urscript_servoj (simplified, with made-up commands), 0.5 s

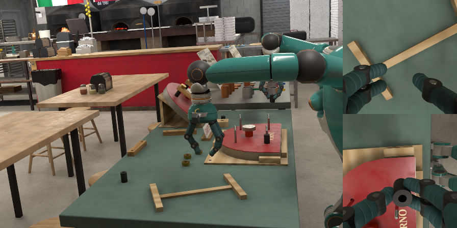R joints 114 64 -65 131 -71 93 94, 342 -113 167, 0 0 -100, -100 0 0, 9, tips 0 -14 145, 12 12 146, -12 13 146. L joints 106 92 -86 70 -75 89 -7, 514 541 135, -1 -1 -100, 99 -12 -1, 31, tips 0 24 145, 12 -24 146, -12 -24 146. Torso joints 420. Base. Camera 267 1682 522, 28 -93 -22, -96 -27 -8
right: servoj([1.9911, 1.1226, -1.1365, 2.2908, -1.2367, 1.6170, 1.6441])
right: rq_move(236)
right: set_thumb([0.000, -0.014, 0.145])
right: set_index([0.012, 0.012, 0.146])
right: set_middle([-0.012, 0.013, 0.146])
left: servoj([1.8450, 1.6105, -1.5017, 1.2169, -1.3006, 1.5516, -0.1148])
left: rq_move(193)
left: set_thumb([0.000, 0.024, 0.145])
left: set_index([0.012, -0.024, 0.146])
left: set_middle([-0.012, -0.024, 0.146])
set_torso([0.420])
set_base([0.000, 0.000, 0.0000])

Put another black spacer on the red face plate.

right: servoj([2.0412, 1.0054, -1.1410, 2.2889, -1.2233, 1.6085, 1.7687])
right: rq_move(255)
right: set_thumb([0.000, 0.006, 0.135])
right: set_index([0.012, -0.003, 0.139])
right: set_middle([-0.012, -0.002, 0.139])
left: servoj([1.8131, 1.5432, -1.4994, 1.0234, -1.3024, 1.5475, -0.2450])
left: rq_move(192)
